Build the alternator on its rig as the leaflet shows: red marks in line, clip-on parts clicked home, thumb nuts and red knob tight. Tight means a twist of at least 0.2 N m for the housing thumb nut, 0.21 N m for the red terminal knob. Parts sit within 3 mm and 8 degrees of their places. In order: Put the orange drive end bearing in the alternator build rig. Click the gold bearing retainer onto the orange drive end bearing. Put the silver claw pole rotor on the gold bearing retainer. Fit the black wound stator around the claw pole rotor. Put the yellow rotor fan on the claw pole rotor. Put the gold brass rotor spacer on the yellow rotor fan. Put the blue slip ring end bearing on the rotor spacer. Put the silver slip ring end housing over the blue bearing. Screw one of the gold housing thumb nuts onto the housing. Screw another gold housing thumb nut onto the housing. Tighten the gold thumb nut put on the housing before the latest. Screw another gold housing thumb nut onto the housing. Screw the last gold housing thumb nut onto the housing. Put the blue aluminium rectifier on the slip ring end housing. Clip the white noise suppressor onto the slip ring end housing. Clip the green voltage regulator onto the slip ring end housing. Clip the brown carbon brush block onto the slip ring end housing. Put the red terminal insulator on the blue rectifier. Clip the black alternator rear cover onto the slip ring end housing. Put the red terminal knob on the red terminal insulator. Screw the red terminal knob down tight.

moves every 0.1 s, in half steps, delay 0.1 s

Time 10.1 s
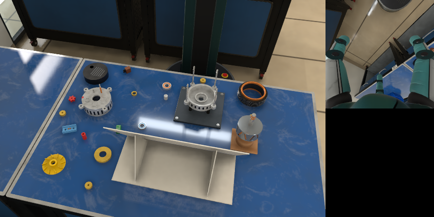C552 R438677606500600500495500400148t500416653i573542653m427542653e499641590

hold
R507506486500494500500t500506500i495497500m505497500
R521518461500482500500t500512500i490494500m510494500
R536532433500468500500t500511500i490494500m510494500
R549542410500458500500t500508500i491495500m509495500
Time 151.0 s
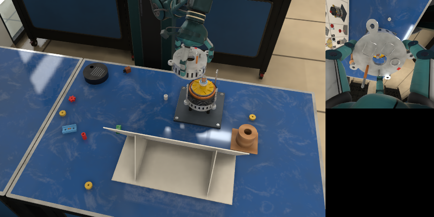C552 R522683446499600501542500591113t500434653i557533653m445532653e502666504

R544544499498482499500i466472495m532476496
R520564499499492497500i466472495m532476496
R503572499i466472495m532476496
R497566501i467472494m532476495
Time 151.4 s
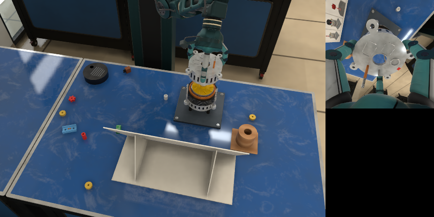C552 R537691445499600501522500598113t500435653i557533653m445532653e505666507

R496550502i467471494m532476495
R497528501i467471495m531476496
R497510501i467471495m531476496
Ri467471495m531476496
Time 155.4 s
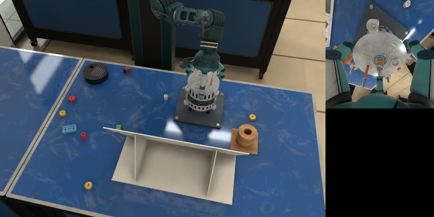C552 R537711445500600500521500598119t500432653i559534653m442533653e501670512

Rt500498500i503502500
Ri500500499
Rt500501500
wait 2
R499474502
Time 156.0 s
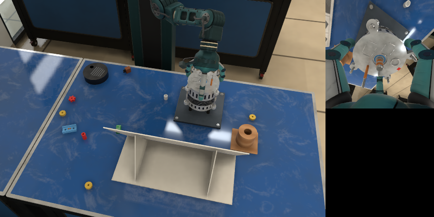C552 R537711445500600500521500598127t500428653i562536652m438536653e501670512

R499444502
R501414503
R502402511500498500500
R505412535500490500500
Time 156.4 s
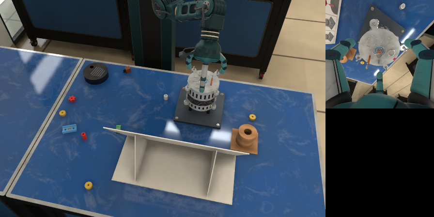C552 R537698446500600500521500598127t500428653i562536652m438536653e502669510

R509436562502482501500t500502500i496498501m501499500
R512472590502476501500t500508500i492495501m506497500
R515502607502470501500t500511500i489494500m509495499
R516532612502468501500t500510500i490494500m509495500
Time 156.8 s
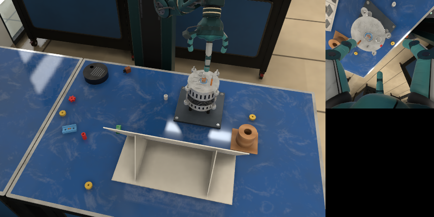C552 R539687460500600499508501600117t500433653i557533653m441534653e504670513

R516552605502470501500t500506500i490494500m509495500
R511572580502478501500t500504500i490494500m510494500
R506586552502486501500t500505500i490494500m510494500
R504604527t500507500i490494500m510494500
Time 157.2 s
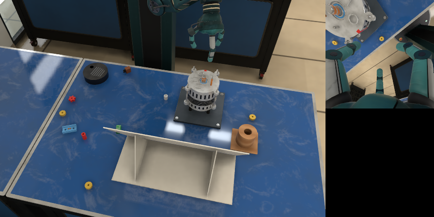C552 R542699479499600499489501599092t500442653i544525653m453527653e497677528

R502616511501496498500t500508500i490494500m510494500
R499614504t500508500i489494500m510494500
R499602502t500511500i489494500m511494500
R500590500t500512500i490494500m511494500
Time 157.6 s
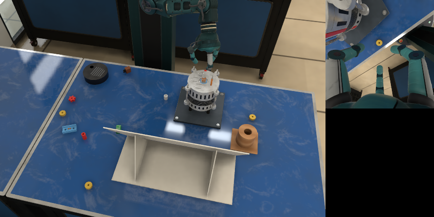C552 R542723482499600500486500599067t500452653i532518653m465520653e488680535

R500578500t500512500i495497500m510494500
R500560500t500512500i497498500m505497500
R500540500t500503499i495497498m504498498
R500520500t500511497i485491494m515491494
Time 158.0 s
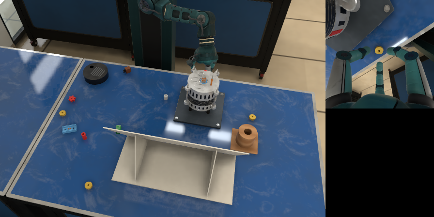C552 R543738482500600500486500599043t500468653i524514653m475514653e486681537

R500506500t500505500i501500500m501500500
Rt500508498i493496497m508496497
Rt500499502i507504503m493504503
Rt500499501
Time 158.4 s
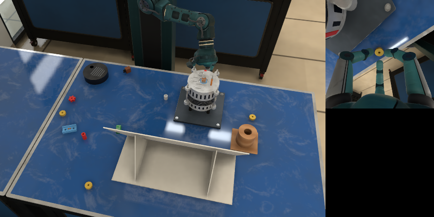C552 R543739482500600500486500599026t500475651i517510650m483510650e486681537

R500504500
R501510498
R501520498
R501526498
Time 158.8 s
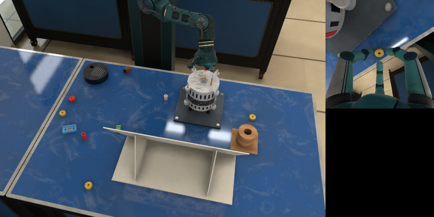C552 R543741482500600500486500599037t500473652i523513652m477514653e486681537

R500522500
R500514500
hold
hold
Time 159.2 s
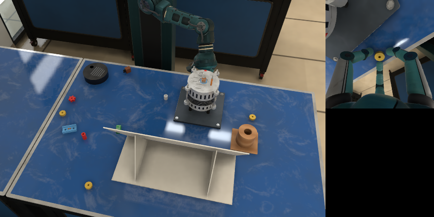C552 R543745482500600500486500599037t500473652i523513652m477514653e486681537

hold
Rt500505500i495497500m505497500
Rt500511500i490494500m510494500
Rt500503499i496498498m504498498
Rt500508497i489494495m511494495
